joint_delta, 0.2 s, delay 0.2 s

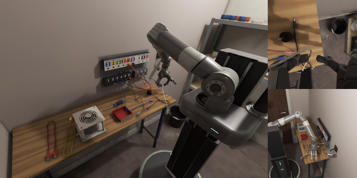R joints 79 68 -53 97 -102 -55 -130, -220 -505 929, -11 2 -99, -97 23 11, 22, tips 0 -23 158, 30 125 157, 0 22 160, -30 125 157. Torso joints 920. Base. Camera 655 163 1562, -52 -66 -55, -81 58 7

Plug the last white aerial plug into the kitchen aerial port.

R497489496515496492499499t500500500i500500499m500500499r500500500 B500500500
